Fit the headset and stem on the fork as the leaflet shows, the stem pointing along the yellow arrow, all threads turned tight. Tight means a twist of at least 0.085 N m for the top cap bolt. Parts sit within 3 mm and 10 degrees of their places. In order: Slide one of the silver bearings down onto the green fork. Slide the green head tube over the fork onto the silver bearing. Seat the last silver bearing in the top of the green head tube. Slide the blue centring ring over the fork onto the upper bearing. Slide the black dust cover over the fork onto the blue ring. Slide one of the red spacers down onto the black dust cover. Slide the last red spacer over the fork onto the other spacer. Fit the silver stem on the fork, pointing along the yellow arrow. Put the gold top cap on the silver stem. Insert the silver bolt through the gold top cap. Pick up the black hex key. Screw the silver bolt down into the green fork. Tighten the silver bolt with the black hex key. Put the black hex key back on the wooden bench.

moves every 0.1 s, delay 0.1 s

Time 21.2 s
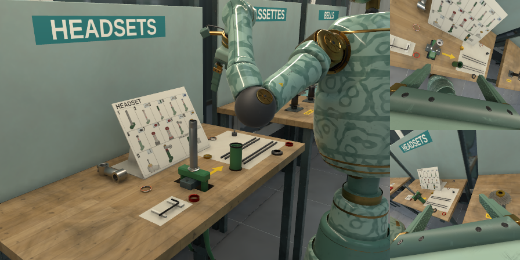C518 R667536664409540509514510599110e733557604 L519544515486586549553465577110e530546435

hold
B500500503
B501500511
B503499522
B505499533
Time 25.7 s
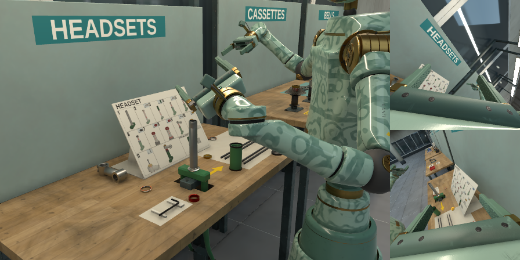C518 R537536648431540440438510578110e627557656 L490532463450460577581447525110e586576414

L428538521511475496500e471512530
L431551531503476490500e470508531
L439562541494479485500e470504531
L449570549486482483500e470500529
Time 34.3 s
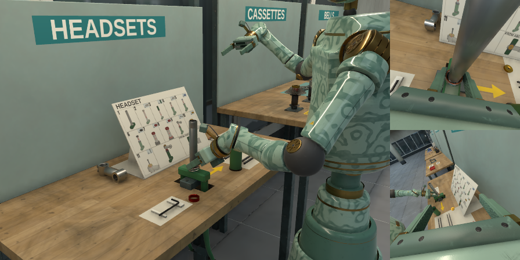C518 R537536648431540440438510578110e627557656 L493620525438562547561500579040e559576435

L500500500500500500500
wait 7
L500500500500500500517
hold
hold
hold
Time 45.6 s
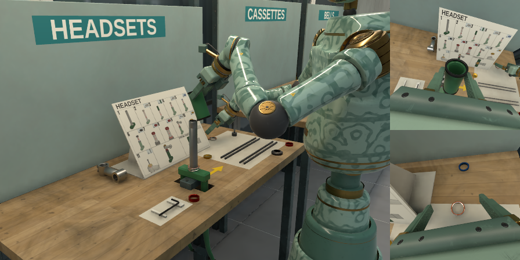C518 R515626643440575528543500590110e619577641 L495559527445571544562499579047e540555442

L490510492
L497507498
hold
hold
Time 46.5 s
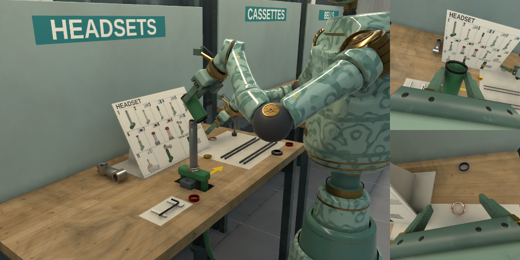C518 R515626643440575528543500590110e619577641 L493559525443570543561500580046e541555440

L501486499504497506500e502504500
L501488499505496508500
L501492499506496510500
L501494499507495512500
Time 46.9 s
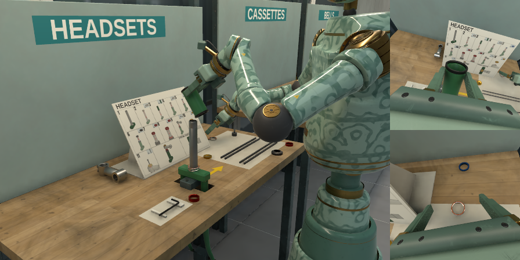C518 R515626643440575528543500590110e619577641 L493555525435562544557502582046e542558440

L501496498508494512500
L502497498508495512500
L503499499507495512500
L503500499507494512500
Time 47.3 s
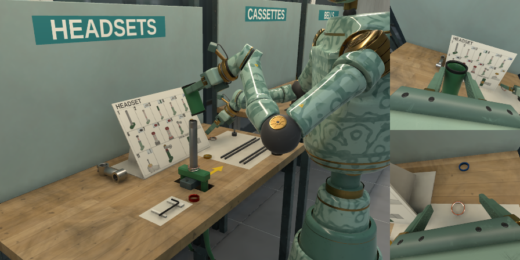C518 R515626643440575528543500590110e619577641 L494554524420542543548502587046e548566438

L503500499507494512500
L503501499507495512500
L503502499507495512500
L503503499506495511500
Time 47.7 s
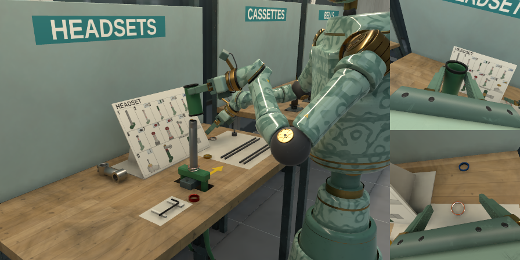C518 R515626643440575528543500590110e619577641 L494554524412524540541501591046e554573438

L503503499505496508500e513514501
L502502499504498506500
hold
hold
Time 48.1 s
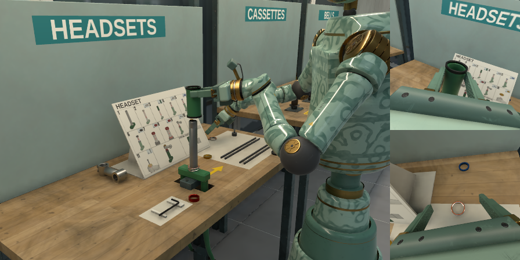C518 R515626643440575528543500590110e619577641 L495556524408511537537500593046e558577438

hold
L500503500
L500507500
L500510500500500501500
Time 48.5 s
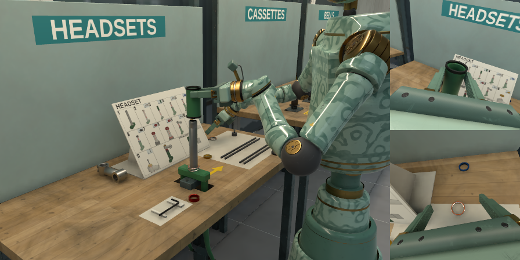C518 R515626643440575528543500590110e619577641 L495557524408511537537500593046e559577437

L500514500
L500522500
L500529499
L501535500
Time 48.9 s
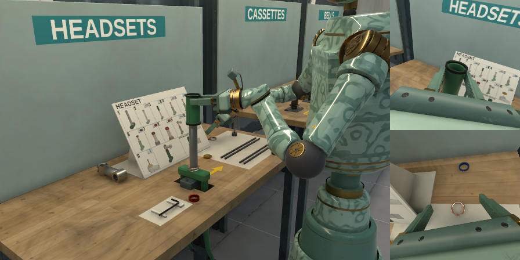C518 R515626643440575528543500590110e619577641 L495565524408511537537500593046e563579436

L501540500
L501541500
L501541500
L501540500
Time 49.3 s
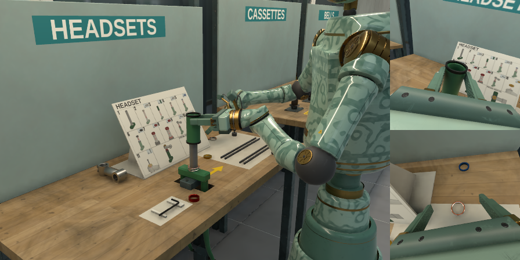C518 R515626643440575528543500590110e619577641 L495583524407510536537500593046e569583435

L501537500
L501528499
L501518499
L501512500
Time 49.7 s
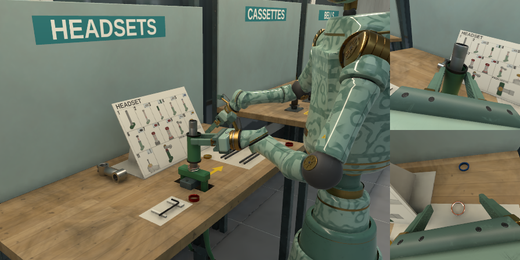C518 R515626643440575528543500590110e619577641 L495597524407510536537500593046e572586436

L500508500
L500506500
L500505500
hold
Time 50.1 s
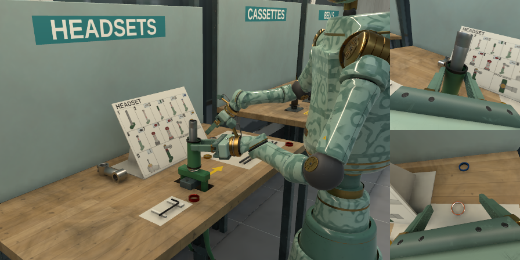C518 R515626643440575528543500590110e619577641 L495601524407510536536500593046e573586437

hold
hold
L500500500500500500500
hold
hold
hold
L500499500
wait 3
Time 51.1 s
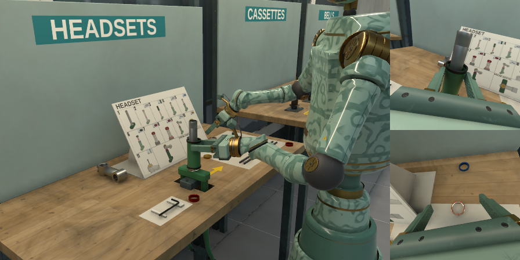C518 R515626643440575528543500590110e619577641 L495601524407510536536500593046e573586437

L500500500500500500516
hold
hold
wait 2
L500500500499500497500
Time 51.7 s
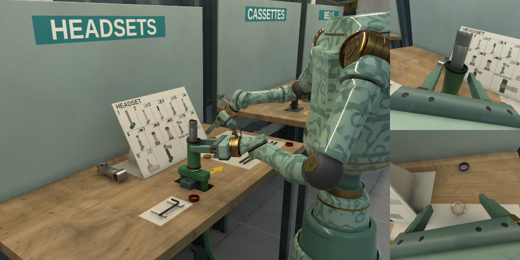C518 R515626643440575528543500590110e619577641 L495601524407510536536500593062e573586437

L499499500497501492500
L497496500494501488500
L497493500493501485500
L498491501492502483500
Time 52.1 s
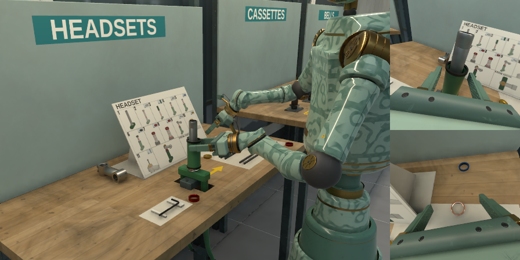C518 R515626643440575528543500590110e619577641 L494600524410525536538500593062e568583436

L498491501492502483500
L498491501492502483500
L498491502492502482500
L499492501492501482500
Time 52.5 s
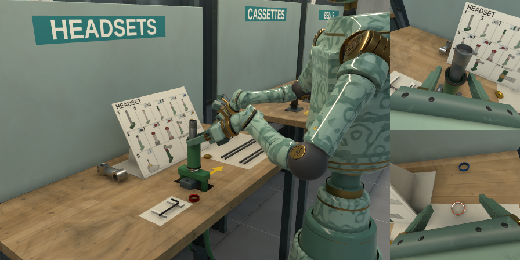C518 R515626643440575528543500590110e619577641 L493596524421551535541501591062e558577438

L500492501492501484500
L500493501494502488500
L500496500497501492500
L501498500
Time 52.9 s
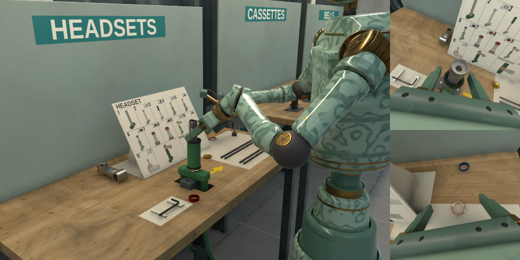C518 R515626643440575528543500590110e619577641 L492593524434569531543501590062e552572442

hold
hold
L500500500500500500476
hold
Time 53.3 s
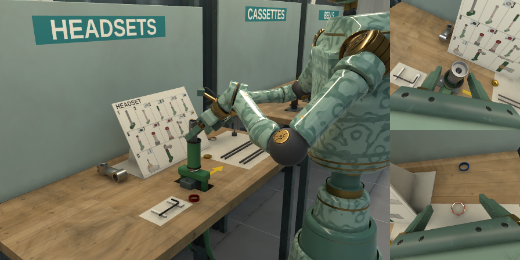C518 R515626643440575528543500590110e619577641 L493593525436570531543500590059e552572442

hold
hold
L501500500
L501504500
L500507500
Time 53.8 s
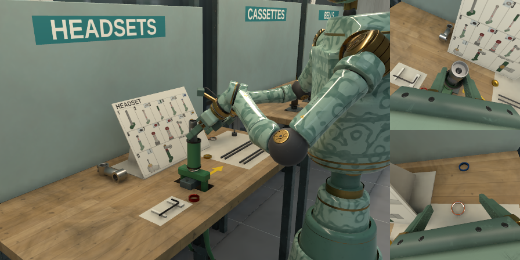C518 R515626643440575528543500590110e619577641 L493593525436570531543500590038e552573442

L500509500
L501511499
L501515499
L500515500
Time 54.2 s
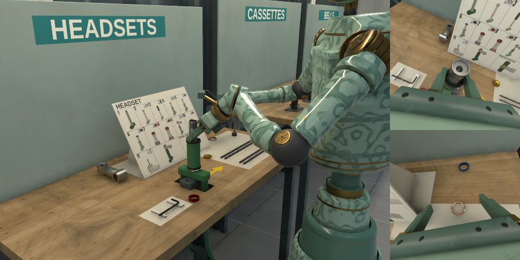C518 R515626643440575528543500590110e619577641 L493595524435569531543500590038e553573441

hold
hold
hold
L501508500499500496514
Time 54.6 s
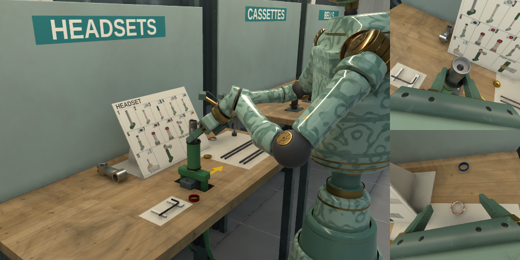C518 R516626643440575528543500590110e619577641 L493595525434568531543501590038e553573441

L503501499
L515496493
L527490483499501499500
L526486472499505499500
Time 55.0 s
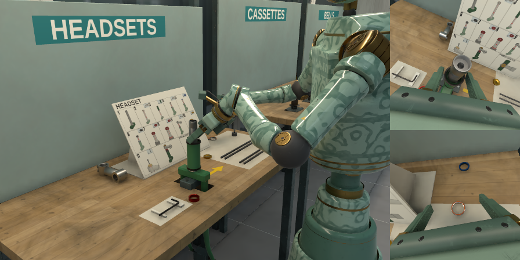C518 R515626643440575528543500590110e619577641 L497594522436570531543500590052e555573437

L518486464498510498500
L509488458498514496500
L503488456498516496500e516465448
L502486456498515497500
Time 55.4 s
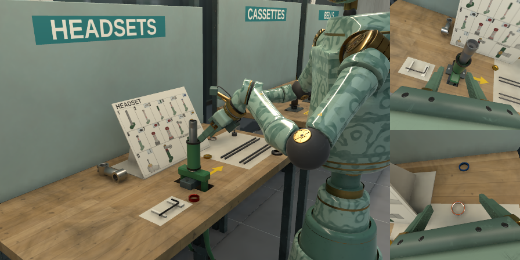C518 R515626643440575528543500590110e619577641 L504589507444573539557500582052e561561416

L502486460497514498500
L501490470498511498500
L500494481499507499500
L500497491
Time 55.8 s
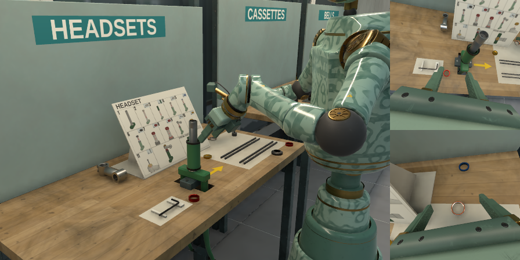C518 R515626643440575528543500590110e619577641 L506584491455576546572500570052e568549404

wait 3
L500500500
hold
L500501500
hold
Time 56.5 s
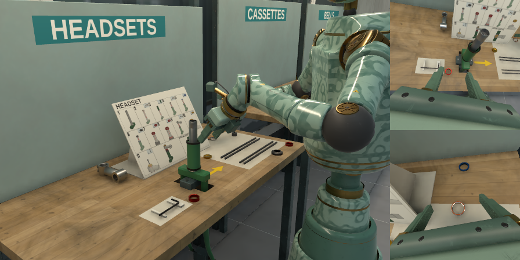C518 R515626643440575528543500590110e619577641 L506583490455576547572500569052e568548403

hold
hold
R500505500500500500460
R500511501500501500460
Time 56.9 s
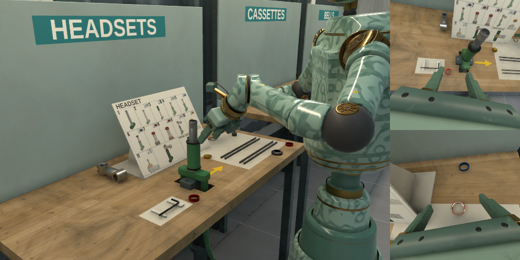C518 R515627643440575528543500590098e619577641 L505584490455576547572500569052e568549403

R500517501500501500460
R500521501500500500487
R500518500
R500511500
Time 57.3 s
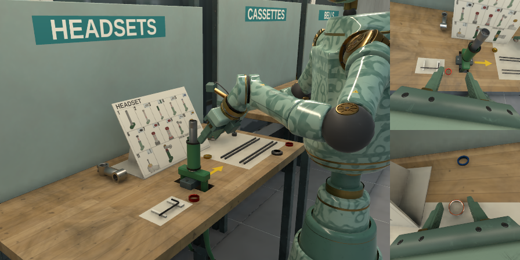C518 R515635643440575529543500590057e618579638 L505584490455576547572500569052e568549403

R501505500
hold
hold
R500499500500500500460
R500499500500500500460
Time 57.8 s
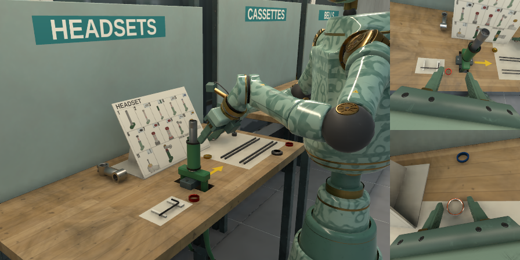C518 R515636643440575529543500590057e618580638 L505584490455576547572500569052e568549403

R500500500500500500460
R500500500500500500490
R500500499500500500490
R500500499500500500490
hold
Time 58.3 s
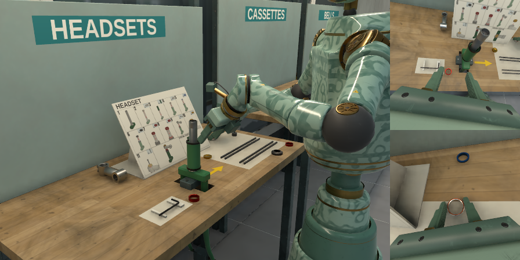C518 R515636643440575529543500590040e618580638 L505584490455576547572500569052e568549403

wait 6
R501501501
hold
hold
R500501500
R500499500
R500492499
R501483496
R502473482500496500500
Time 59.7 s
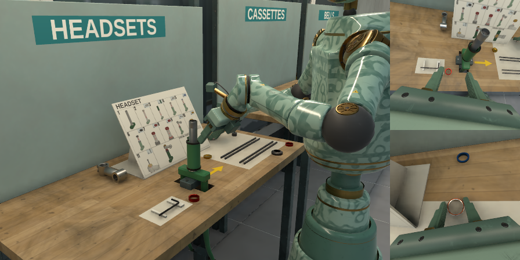C518 R515633642440575529543500590040e618579639 L505584490455576547572500569052e568549403

R503467467500491500500e506496505
R502468458500488500500
R500470453500488500500
R498471451500488500500
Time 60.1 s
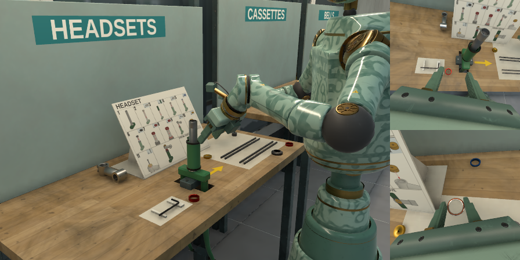C518 R517621628437575521531500595040e619577640 L505584490455576547572500569052e568549403

R496472449500487500500e487505493
R494473449500487500500e483507490
R492473450500487501500e478507489
R491474450500487500500e474507487
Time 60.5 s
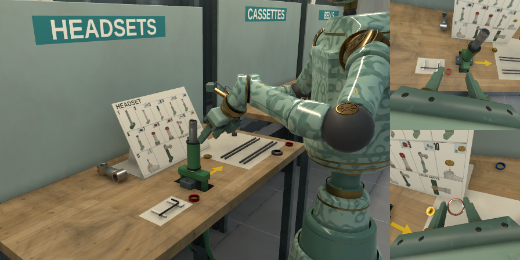C518 R515608606434575509512500599040e612580636 L505584490455576547572500569052e568549403

R490475449499487500500e471507483
R489475450499487500500e468506481
R488476450500487500500e466504479
R486476450500487500500e464501477
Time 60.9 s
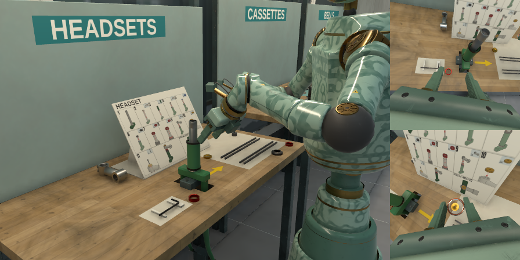C518 R511598583434575495492500600040e598583627 L506584490455576547572500569052e568549403

R485477451500487500500e464498476
R485477451500487500500e464496474
R485477451499488500500e465493473
R483477451499488501500e465490472
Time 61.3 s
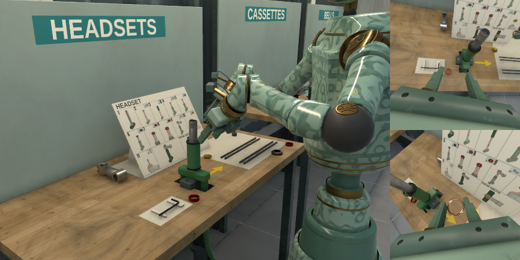C518 R505587561436575482473500596040e582581615 L505584490455576547572500569052e568549403

R483478452500488501500e467488471
R482478451500487500500e468485470
R482479452499488500500e470482470
R482482455499489500500e474482472
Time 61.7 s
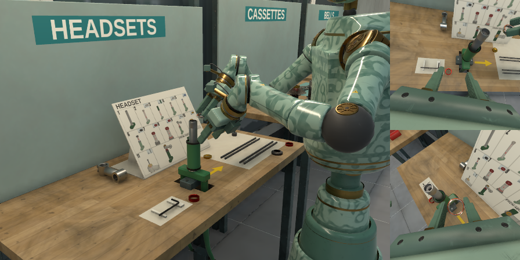C518 R498578539441575471455500589040e568574601 L505584490455576547572500569052e568549403

R484485461500490501500e479483475
R489494474499493501500e489490483
R494503487499496500500
R498505496 L501500501
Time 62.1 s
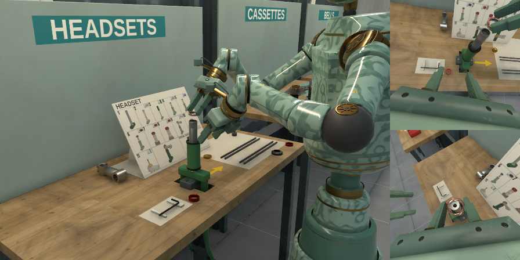C518 R492574524445575463444500583040e562569592 L505584490455576547572500569052e568549403

hold
hold
hold
R500503500
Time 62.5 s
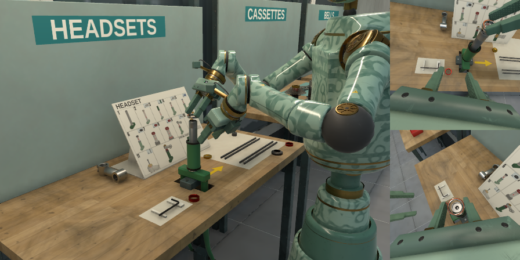C518 R492575523445575463444500583040e563569592 L505584490455576547572500569052e568549403

R500507500500500501500
R500509500
R500511500
R500517500
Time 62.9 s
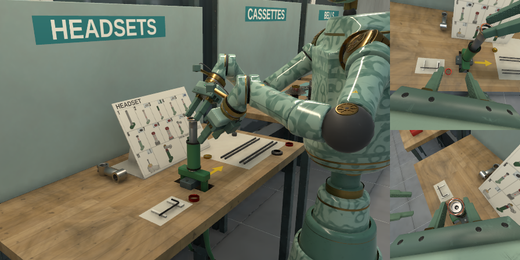C518 R492579523445574463444500583040e564571593 L505584490455576547572500569052e568549403

R501523500
R500525501
R500525501
R501522500
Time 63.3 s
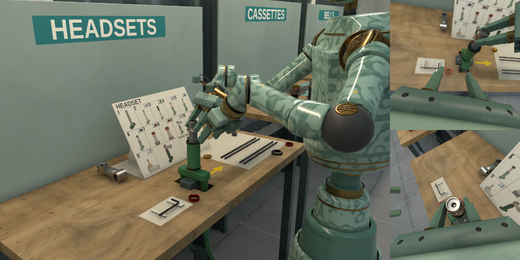C518 R492590523445575463443500582040e567575594 L505584490455576547572500569052e568549403

R501517500e507508498
R500512500
R500507500
R501503500
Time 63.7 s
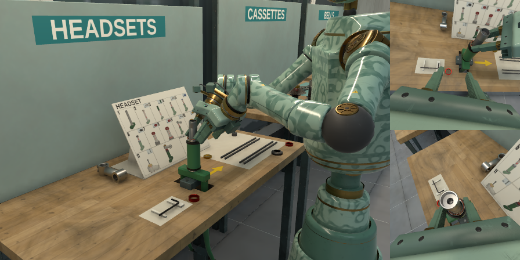C518 R492596523445575462443500582040e570577594 L505584490455576547572500569052e568549403

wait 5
R500499500
hold
hold
R501499500500500500510
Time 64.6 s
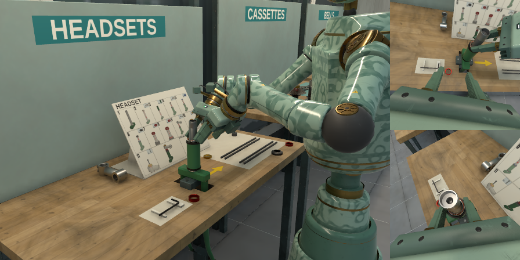C518 R492596523445575463443500582040e570577594 L505584490455576547572500569052e568549403

R501499500500500500508
hold
hold
R500499500
R500496500
